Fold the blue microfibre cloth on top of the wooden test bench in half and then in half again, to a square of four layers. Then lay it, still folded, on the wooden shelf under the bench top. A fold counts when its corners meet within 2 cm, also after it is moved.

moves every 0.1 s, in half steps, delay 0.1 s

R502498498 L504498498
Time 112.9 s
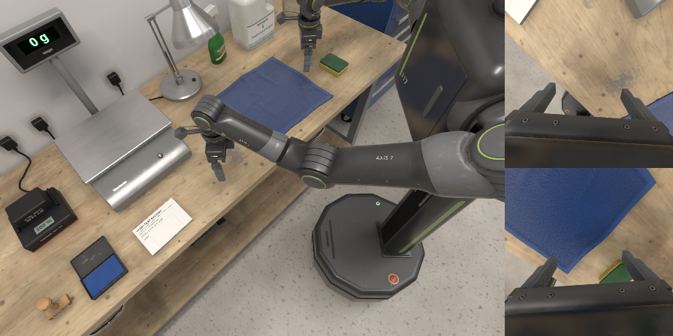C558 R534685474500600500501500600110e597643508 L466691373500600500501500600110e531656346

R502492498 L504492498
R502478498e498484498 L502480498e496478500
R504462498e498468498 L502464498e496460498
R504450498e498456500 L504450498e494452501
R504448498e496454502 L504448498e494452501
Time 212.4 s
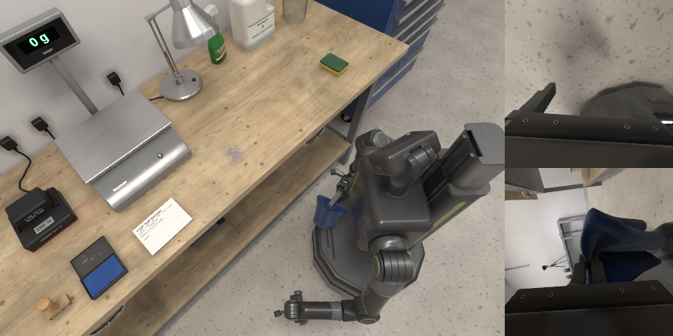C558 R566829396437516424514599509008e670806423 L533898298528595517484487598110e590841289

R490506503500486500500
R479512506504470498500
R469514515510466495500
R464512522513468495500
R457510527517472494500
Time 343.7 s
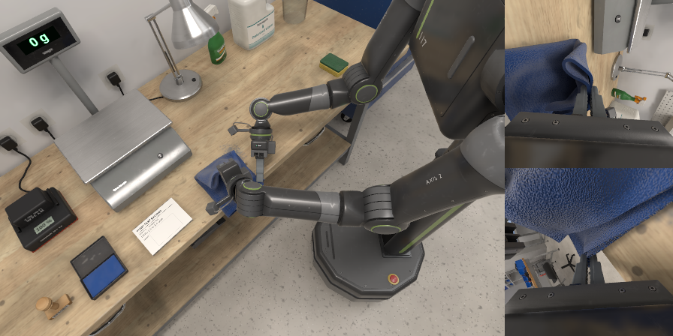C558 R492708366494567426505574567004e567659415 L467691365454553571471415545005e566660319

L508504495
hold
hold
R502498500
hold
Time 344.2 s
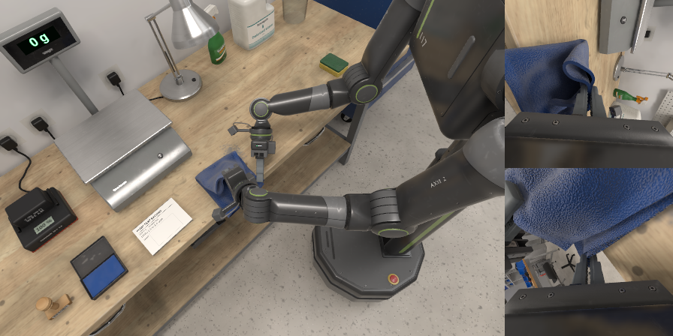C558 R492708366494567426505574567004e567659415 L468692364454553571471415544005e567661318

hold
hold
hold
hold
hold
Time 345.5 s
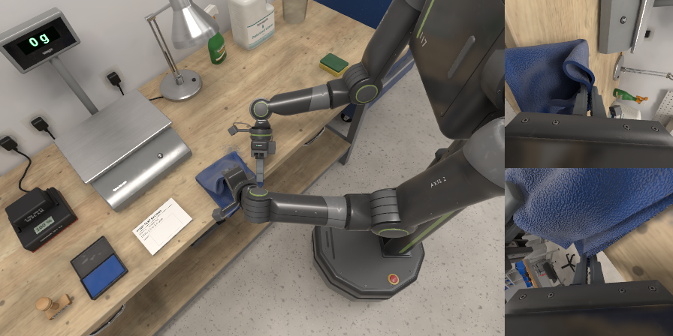C558 R492708366494567426505574567004e567659415 L470693363453552571471415543005e568661318

R504500500 L528502481502498502500
L528504483504498504500
L528508483
L526508483502498504500
L527510485504498504500
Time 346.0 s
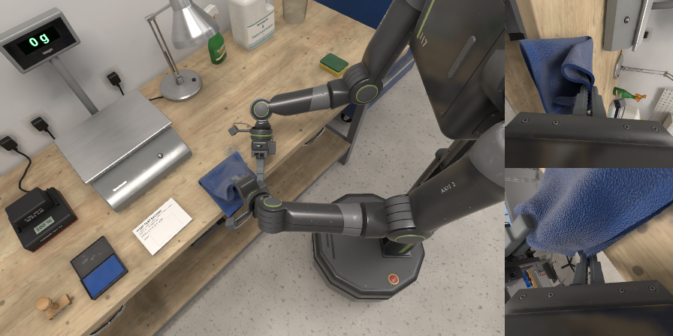C558 R492709365494567426505574567004e567659415 L477695358450550571472413541005e577663315

L527514485
R502500502 L523516485504498504500
L519520488504498504500
R502500500 L511524491504498504500
R502500500 L503526492504496504500
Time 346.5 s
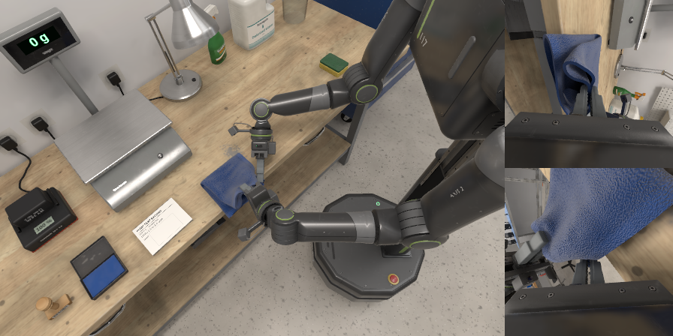C558 R492709365494567426505574567004e567659415 L481701354448545572473411537005e582664313

R500502500 L497528494
L496528496504498502500
R502500502 L496516498
hold
hold
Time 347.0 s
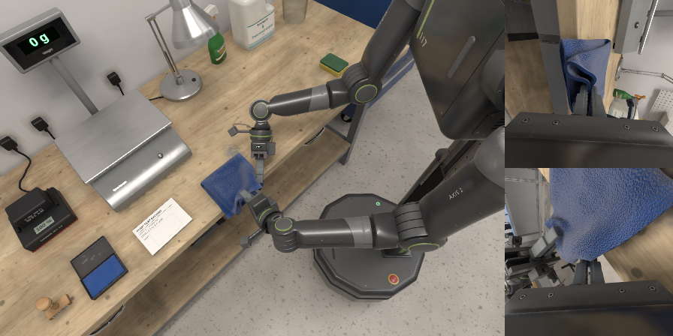C558 R492709365494567426505574567004e567659415 L480706353446544572473410535005e581664312

L504498502
L504498502500500502500
hold
L500492502496500496500
L500480502485500490500
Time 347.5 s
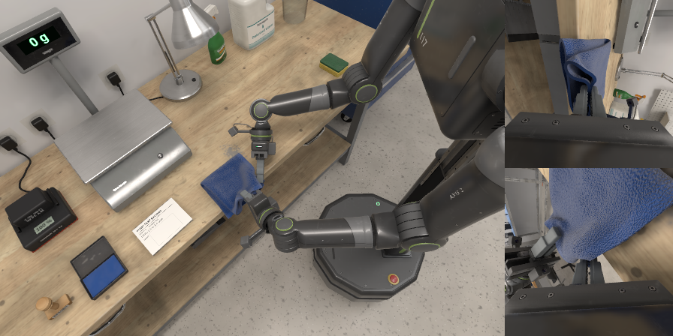C558 R492709365494567426505574567004e567659415 L480705354447547571472412538005e581664312

L498472502476502484500
L498470502476502482500
L498474500474500481500
L500480500472500479500
L500484500469500477500
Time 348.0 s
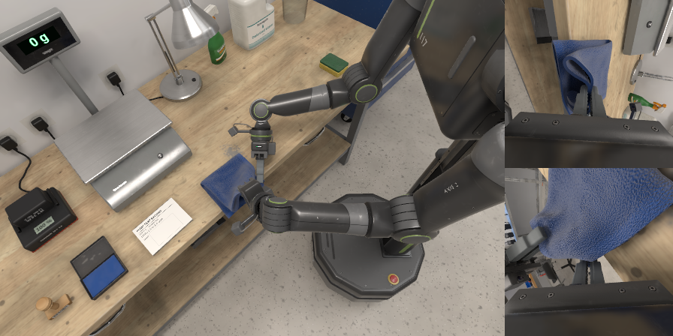C558 R492709366494567426505574567004e567659415 L479699354457569558459427555005e576663318

L500486500469500477500
L500488500469500477500
L500490500469500477500
L500492500476500482500
L502494500487500491500
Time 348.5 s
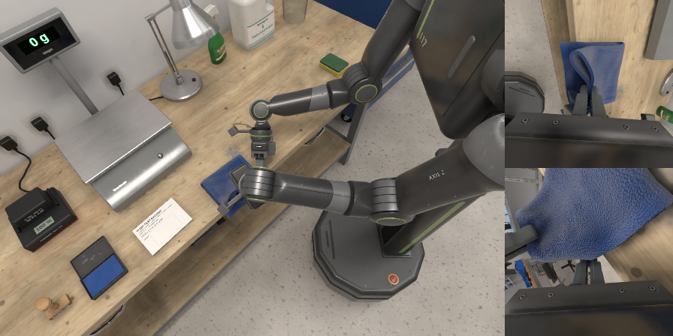C558 R492709366494567426505574567004e567659415 L478696354472589537447454571005e566659326

hold
hold
hold
hold
hold
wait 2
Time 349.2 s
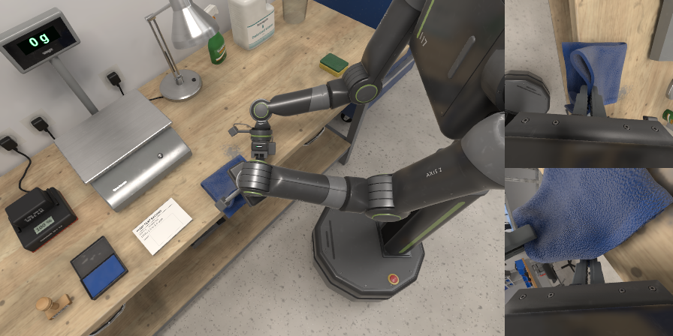C558 R492709366494567426505574567004e567659415 L478696353473590535447456572005e565659327

hold
L506502503509500489500
L509504505518498480500
L509504505522498478500
L509504505524498477500
L509502505524498477500
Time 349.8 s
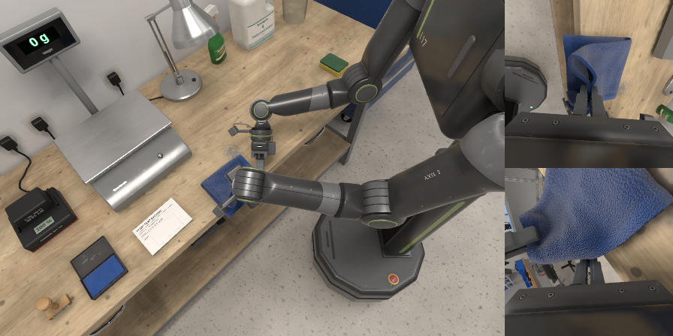C558 R492709366494567426505574567004e567659415 L480697355485587547440455566005e560658320

L511502507524498477500
L511500507524498477500
L509500507524498477500
L509500505524498477500
L509500505522498480500
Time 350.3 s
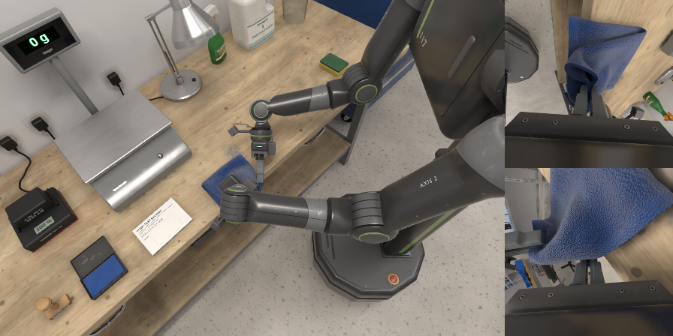C558 R492709366494567426505574567004e567659415 L482698356502576565429455555005e553655312

L504500504515498488500
hold
L504498500
L504498500500500500500
hold
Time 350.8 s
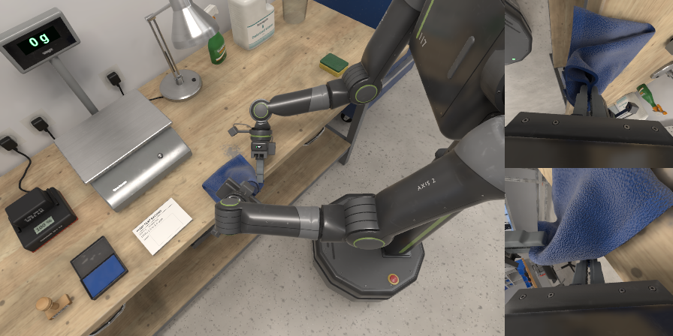C558 R492709366494567426505574567004e567659415 L482698357507570571425456550005e551654311

L502498502
hold
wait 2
L504498502
hold
L502498502
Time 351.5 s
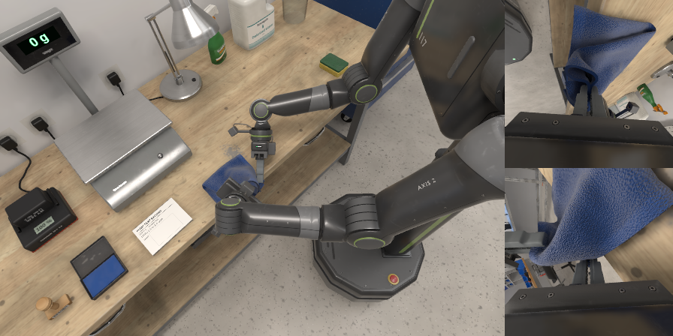C558 R492709366494567426505574567004e567659415 L482698357508569572425456550005e552654311

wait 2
L498498500486504503500
L494496501473510507500
L492496501468512505500
L492496501466510506500
L492498499466510504500
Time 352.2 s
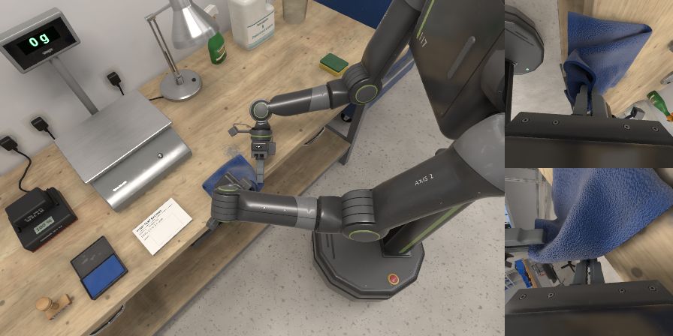C558 R492709366494567426505574567004e567659415 L480698357509584554432466564005e549653317

L492498501466510502500
L490500503466510500500
L488502505466510498500
L489506507467510495500
L489508507469508495500
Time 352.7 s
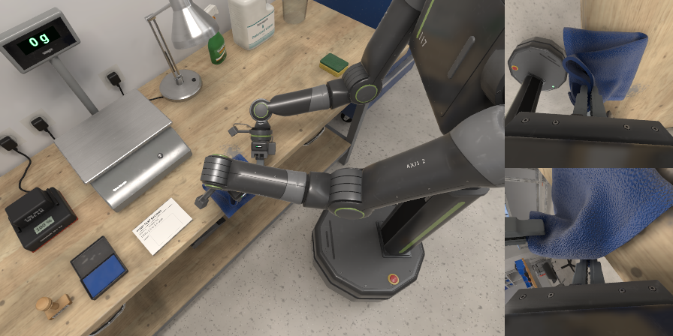C558 R492709366494567426505574567004e567659415 L477698357513595527438486577005e541646328

L492504505480504498500
hold
hold
hold
hold
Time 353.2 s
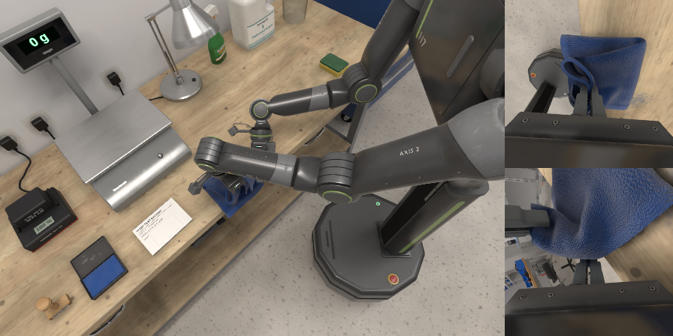C558 R492709366494567426505574567004e567659415 L475699358514598516439496580005e539644331

hold
L502498498498502498500
R502498500
hold
hold
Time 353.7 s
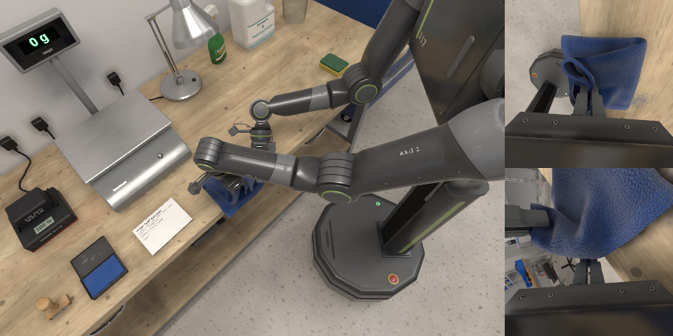C558 R492709366494567426505574567004e567659415 L475699358515598515440497580005e538643331

hold
hold
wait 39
L506496495511496509500
L509492491522494520500
L511492489525494523500
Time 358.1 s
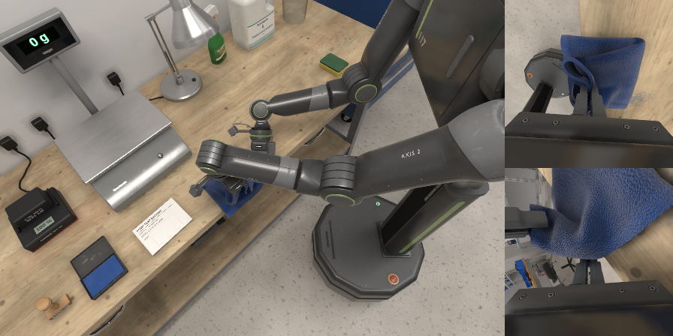C558 R492709366494567426505574567004e567659415 L476698357506597525439483577005e544648329

L509492491525494523500
L507492493526494521500
L507494493526492521500
L506496495527492523500
L506498497527494523500
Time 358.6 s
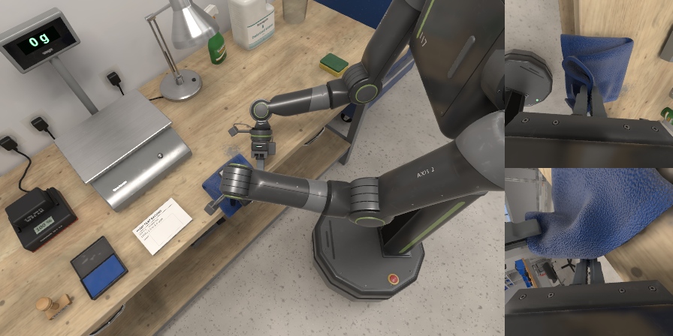C558 R492709366494567426505574567004e567659415 L478697355484586548441453565005e558657321

L506498495527494523500
L506498497527494523500
L506500497527494523500
L506500497527494523500
L506502499527496523500
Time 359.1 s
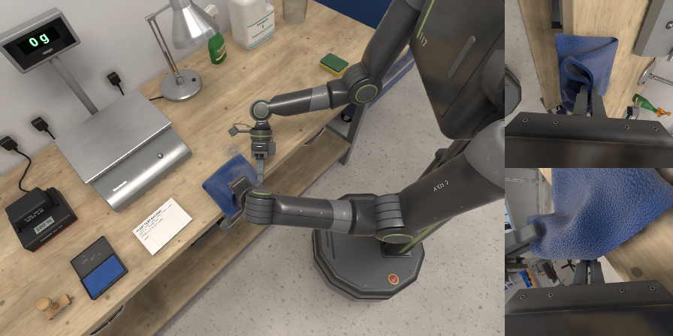C558 R492709365494567426505574567004e567659415 L479697354464567565451427547005e571662314

L504502500527496523500
L504502500527494523500
L506502499525494523500
L506508497525496523500
L506512497527496523500
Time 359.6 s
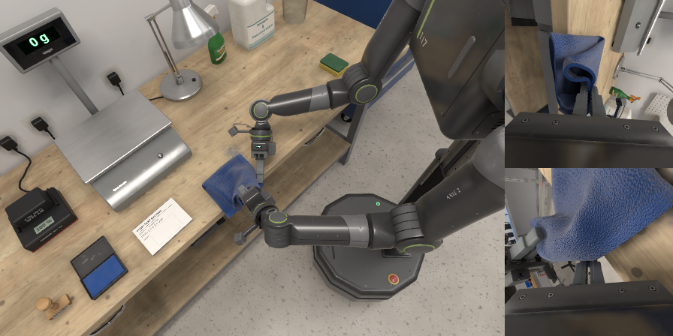C558 R492709365494567426505574567004e567659415 L479699354450540577467409526005e579664310

L506516499527496523500
L504516500523496524500
L502510500514496515500
L502500500505498506500
hold
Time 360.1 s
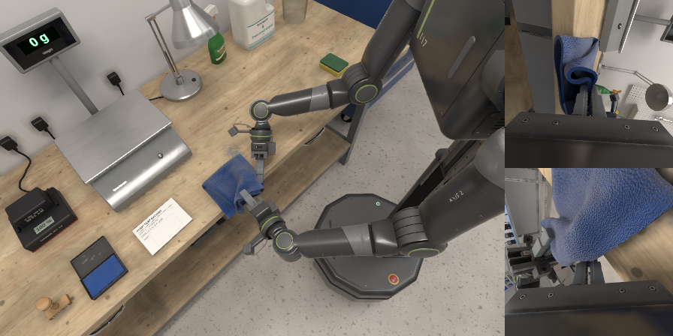C558 R492709365494567426505574567004e567659415 L480702353443522579478403512005e580664309

hold
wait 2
L500498502502500502510
L500498502502502502519
L500496502
L500492502
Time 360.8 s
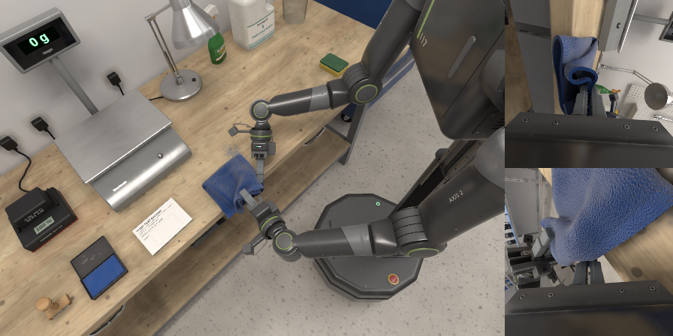C558 R492709365494567426505574567004e567659415 L480702353444522580479403511005e579664308

L500490502500500504500
L500490504501498506500
L502492504498498504500
L505494506498500504500
L507496513
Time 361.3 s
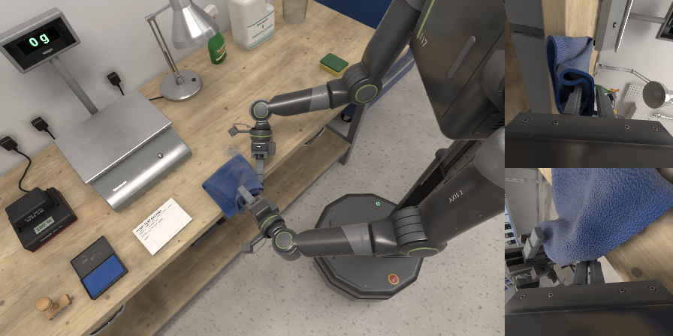C558 R492709365494567426505574567004e567659415 L479701354443520579482402512024e580664309

L510498519
L512498521
L514498519
L514496517
L512492515
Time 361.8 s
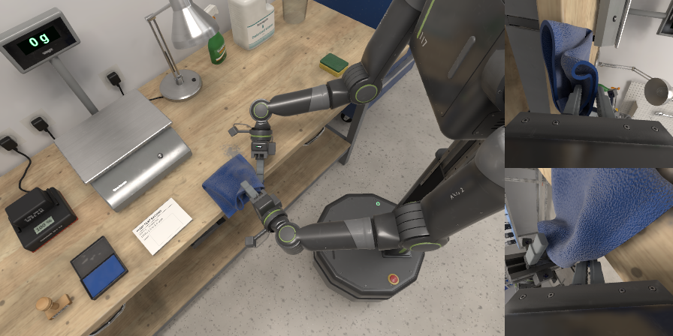C558 R492709365494567426505574567004e567659415 L482700359443520580483402512024e583665313

L507494509
L504498504
hold
hold
L506498499487500513511
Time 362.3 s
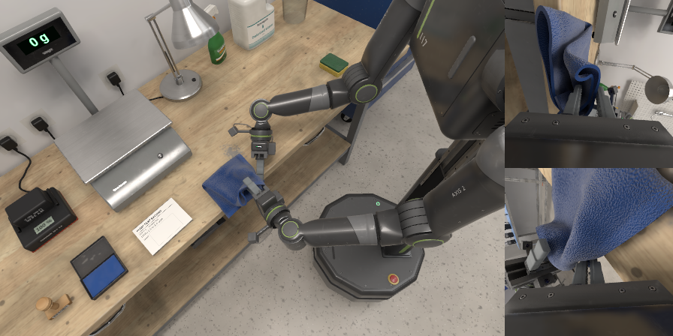C558 R492709365494567426505574567004e567659415 L483700360443520580483402512024e584665314

L510498499477500525512
L512498499477500529500
L512498501477500531500
L514502500477500531500
L514502500477500531500
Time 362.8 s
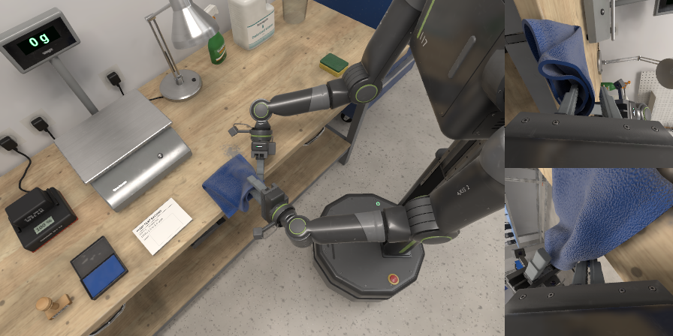C558 R492709365494567426505574567004e567659415 L486700360437520575509406533036e590665316

L514504502477500531500
L514504502477500531500
L514504502477500531500
L512504503477500531500
L510504503477500531500
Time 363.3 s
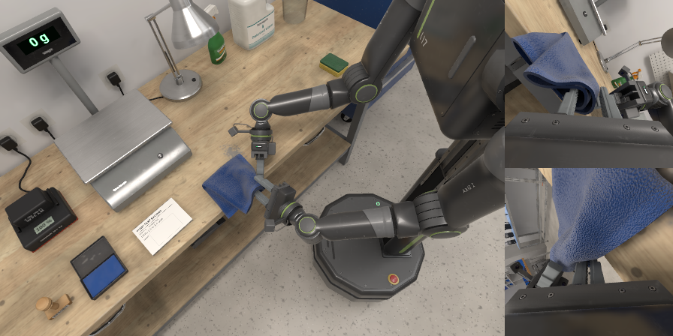C558 R492709365494567426505574567004e567659415 L489701360431517571537424553036e595665319

L508504503479500528500
L506502503488500517500
hold
hold
hold
R502498500498500500510
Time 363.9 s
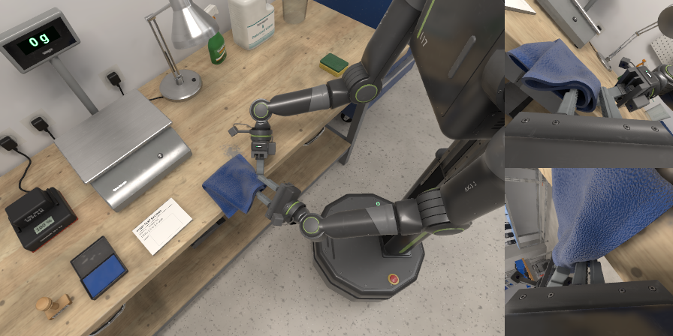C558 R492709365494567426505574567004e567659415 L490702361430515570544432559036e596665321

R502498502498500500509
R504498504
hold
R507498505
R511496507
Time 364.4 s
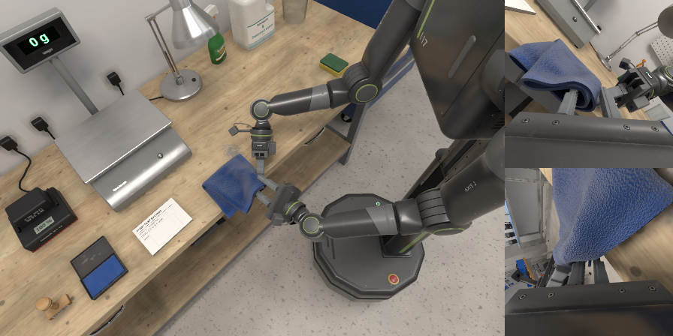C558 R493709366494567426505575566013e567660416 L490702361430515570544432559036e596665321

R515496512
R520492518
R523484526
R526476535
R527462547
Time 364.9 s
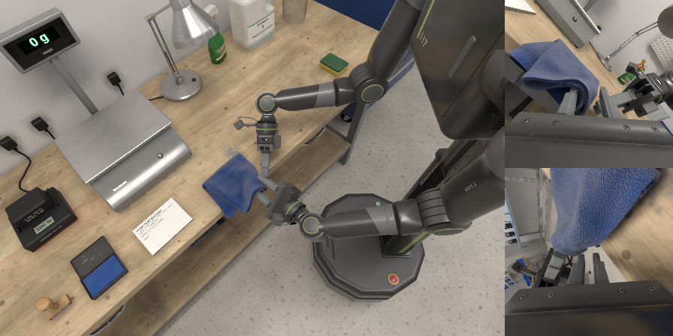C558 R499705374494567426505574567013e574662418 L490702361430515570544432559036e596665321

R526450556
R523442560
R518442558
R512464537
hold
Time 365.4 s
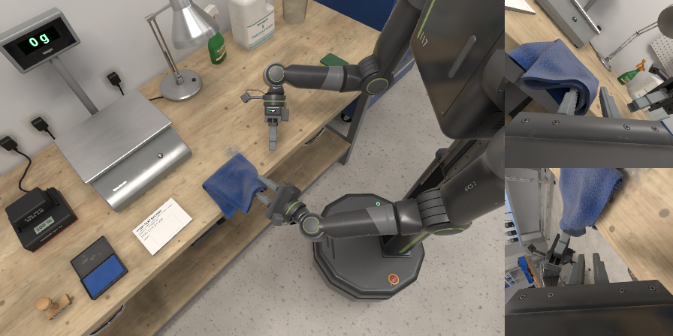C558 R503693387494567426505575566013e579664429 L490702361430515570544432559036e596665320

R502498498
hold
hold
hold
L504500500493500509500
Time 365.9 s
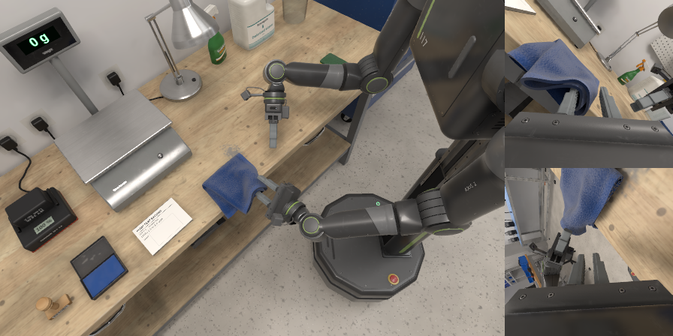C558 R503693386494567426505575566013e579664429 L490702361430514570545433559036e596665320

L504500500484500520500
L502500500482500524500
L502502500482500524500
L502502500482500524500
L502502500482500524500
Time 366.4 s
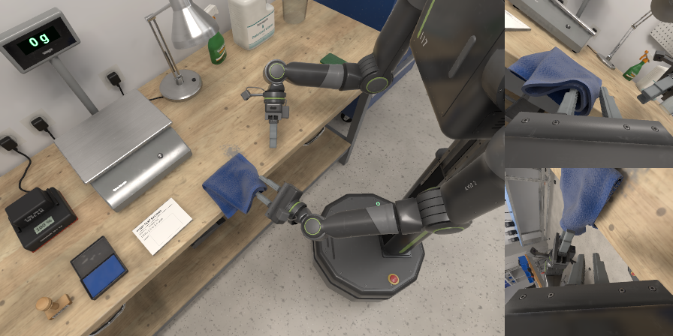C558 R503693386494567426505575566013e579664429 L490703361427510568558455569036e596665321

L502502500482500524500
L502500498484500522500
L502500498489500513500
hold
hold
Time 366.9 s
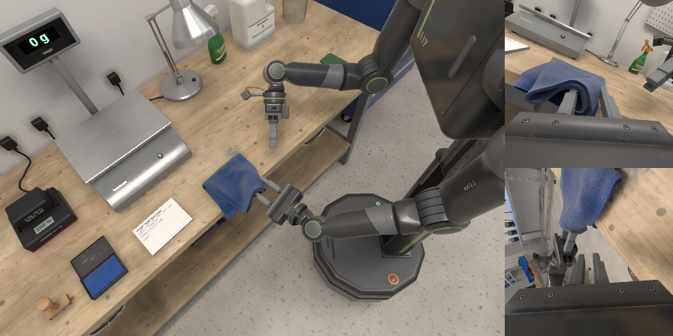C558 R503693386494567426505575566013e579664429 L490703361426507567562470572036e595665321

L502498500500500500490
L502498500500500500490
L502498500500500500490
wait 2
L502500500500500500490
L502500500500500500490
L502498500500500500491
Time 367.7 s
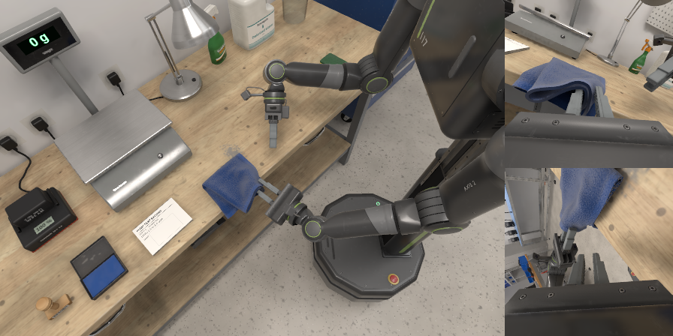C558 R503693386494567426505575566013e579664429 L490703361426507567562470572016e595665321

L502498500500500500492
hold
hold
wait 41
L493492495504500498500
L483488490507500493500
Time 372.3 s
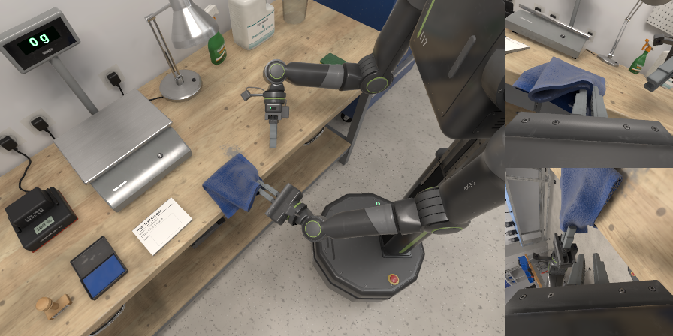C558 R503693386494567426505575566013e579664429 L489703360426507567562469572007e595665321

L477490488511500489500
L479494490514500484500
L481498490518500478500
L485500492519500474500
L491500495519500474500
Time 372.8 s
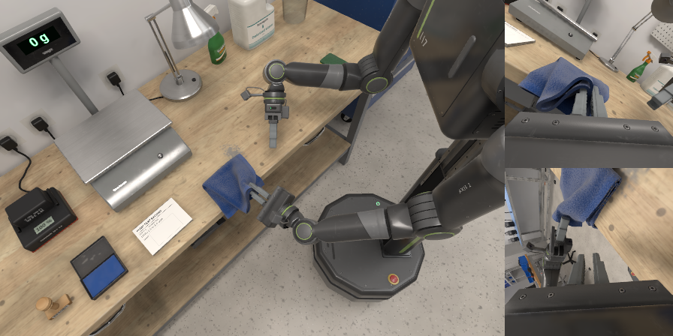C558 R503693386494567426505575566013e579664429 L483702358427510568555448566007e590665317

L498500498519500474500
L502500500519500474500
L502500500519500474500
L502502500520500476500
L502504502520502476500
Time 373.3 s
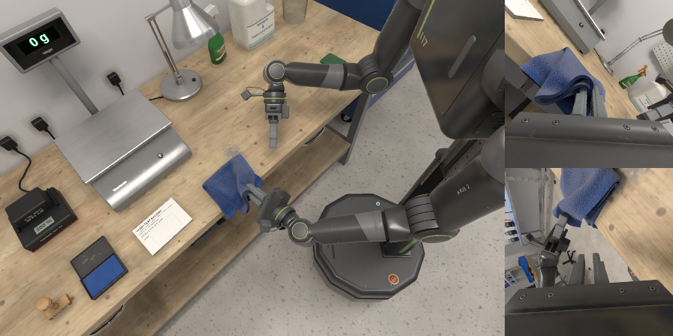C558 R503693386494567426505575566013e579664429 L483703357431515570539426554007e588665316

L502504502519502474500
L502502502519500474500
L502502502519500474500
L502504502519500474500
L504504502520500476500
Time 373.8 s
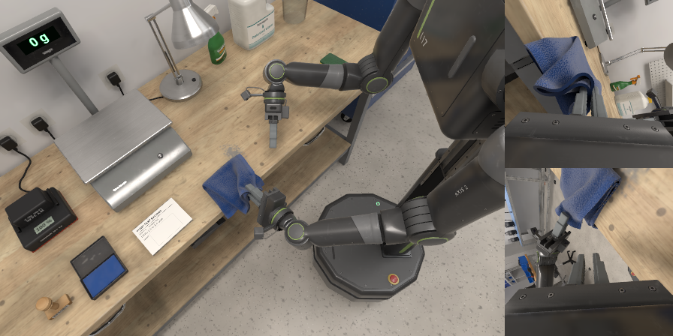C558 R503693386494567426505575566013e579664429 L483704358436519574516408537007e586665315

L504504502520500476500
L504504502519500474500
L506504501519500474500
L508504503519500474500
L506504503518500476500
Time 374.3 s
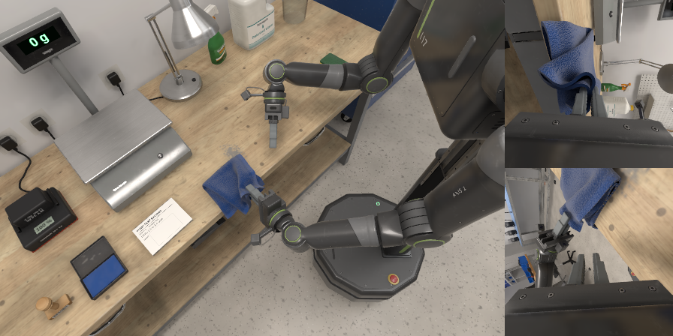C558 R503693386494567426505575566013e579664429 L484706359441520578492402520007e584665314

L504502502511500487500
L504500500504500496500
hold
hold
hold
R494494501490504501529 L502486504507500489500
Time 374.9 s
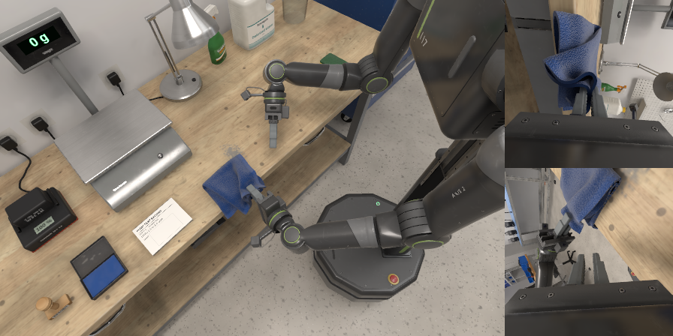C558 R503693386494567426505575566013e579664429 L484706359442521579488402517007e583665313

R486490500480508502500 L505476508516500480500
R484488500476510503500 L505474510518500476500
R486490500476508503500 L505474508515502474500
R486494498478508502500 L502474504515502474500
R483498496480508502500 L500478502513502474500
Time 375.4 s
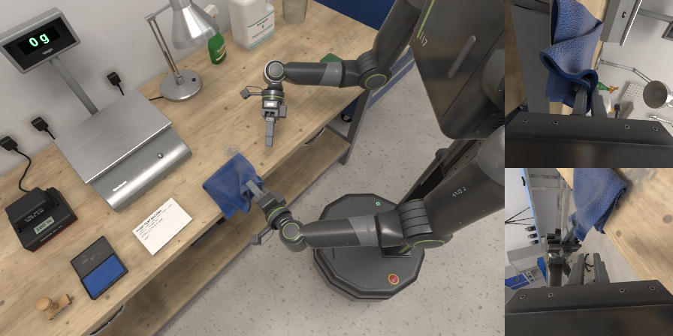C558 R499691386488552415507586551028e579664434 L485700360446522582468405504007e584665313

R483498494480508504500 L500480502511502475500
R483498492478510504500 L498478500511504473500
R483498492480510504500 L498480500511504473500
R483500492482508504500 L498482500509504475500
R489498495 L500490500506502483500
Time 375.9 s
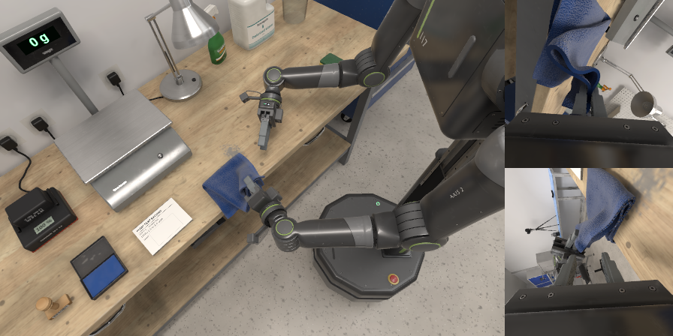C558 R494691384479534408508594533042e578663435 L484695361455525585445416496007e580664311

L500494500
hold
hold
hold
hold
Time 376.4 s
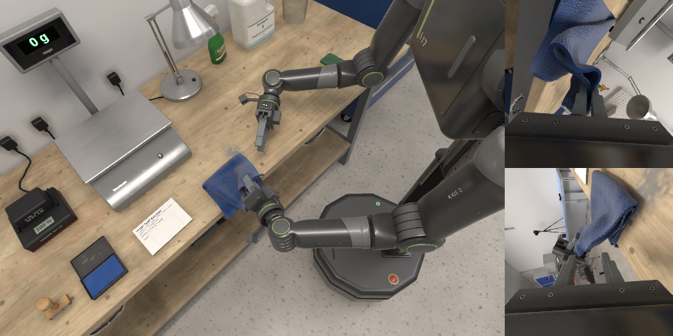C558 R493691384478532408508595531042e577663435 L484694361456526586441419495007e579664311

R498506484498508500508
R493514471496514502500
R492516467496514502500
R492514467498512500500
R492514467498508500500
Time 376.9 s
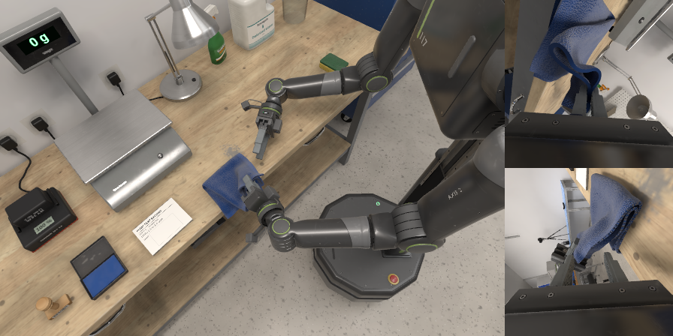C558 R490694377469529410510596528050e580664429 L484694361456526586441419495007e579664311

R490514467498506502500
R491514469
R490512467
R488510467
R491508469
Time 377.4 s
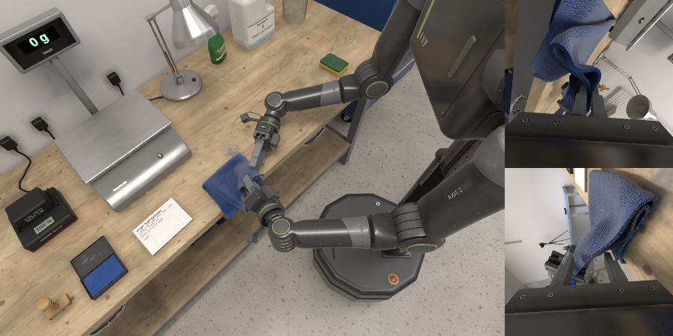C558 R487698367466528410510596526050e576663422 L484694361456526586441419495007e579664311

R496504482
hold
hold
hold
hold
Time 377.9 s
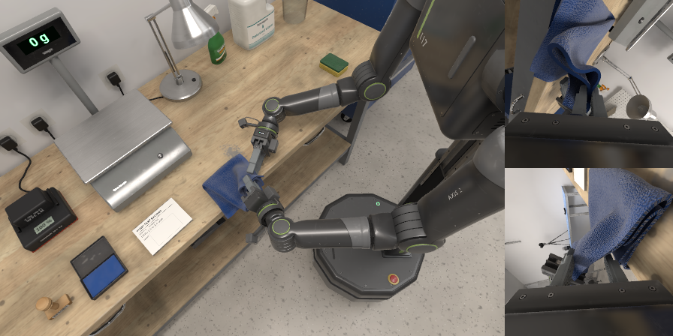C558 R486699366466528410510596527050e575662421 L484694361456526586441419495007e579664311

hold
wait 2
R505498510 L502496502500502498500
R508496517 L500492504
R508496521 L500488504500502496500
R508496519 L500484504499504492500
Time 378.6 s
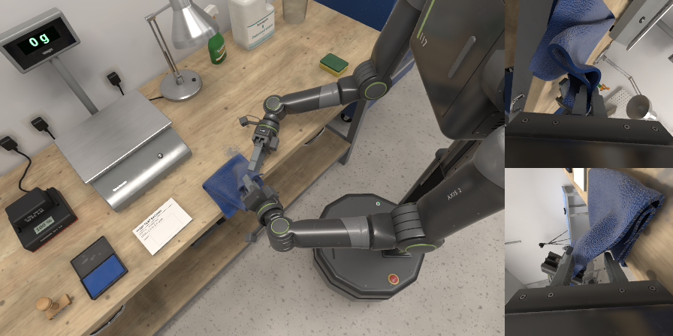C558 R487698369466528410510596527050e576663423 L484693361458527587439421496007e579664311

R508496517 L499480506499504490500
R508496515 L499480506499504490500
R507496509 L498486504501504492500
L500494502
L502498500500500500500
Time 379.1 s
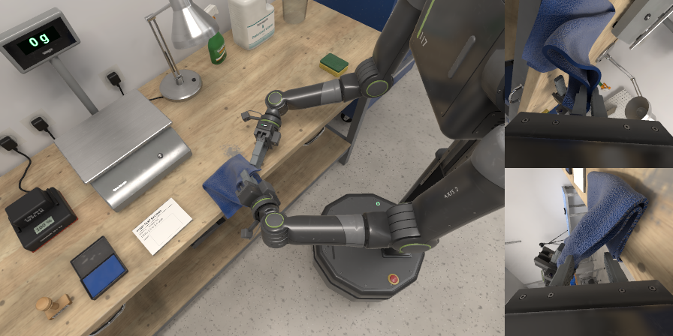C558 R488698372466528410510596527050e578663425 L483689362463530588434425498007e576663311

hold
hold
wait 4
R502494498502500498528
R502490496502498498540
R500486496502498500540
